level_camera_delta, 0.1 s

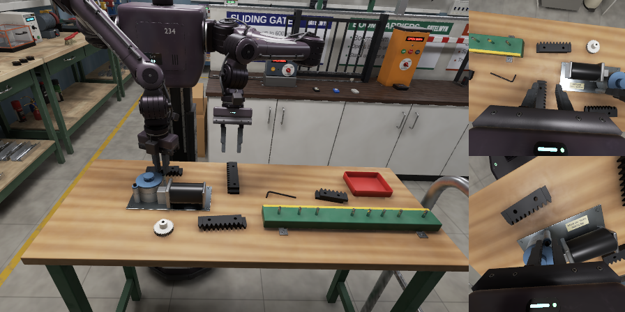R -205 504 700, 1 100 0, 95 -1 -32, 19. L 10 420 698, 0 93 -38, -100 -1 -2, 35. Base. Camera 587, 2 54 84, 100 -5 0

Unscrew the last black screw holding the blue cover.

R500497500500500500500 L500500500500500500500 B500500500
